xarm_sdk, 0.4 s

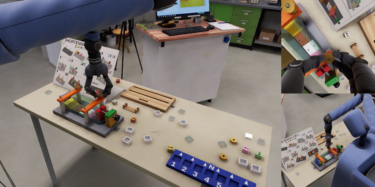R 621 -241 136, 2 -3 -100, 75 -66 3, 22, tips 0 -22 176, 15 21 177, -15 23 178. Base. Camera -103 -864 727, 75 40 -53, 48 -88 2
arm.set_servo_cartesian([621.0, -240.7, 136.4, 178.2, 0.4, 48.4])
arm.set_gripper_position(121)
arm.move_thumb(0.0, -22.0, 175.9)
arm.move_index(15.2, 21.4, 177.3)
arm.move_middle(-15.2, 22.8, 177.8)
base.move(0.0, 0.0, 0.0)

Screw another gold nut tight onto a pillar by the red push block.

arm.set_servo_cartesian([623.7, -240.2, 136.8, 178.3, 0.5, 5.0])
arm.set_gripper_position(36)
arm.move_thumb(0.0, -8.7, 171.0)
arm.move_index(15.2, 11.8, 174.3)
arm.move_middle(-15.2, 10.3, 173.9)
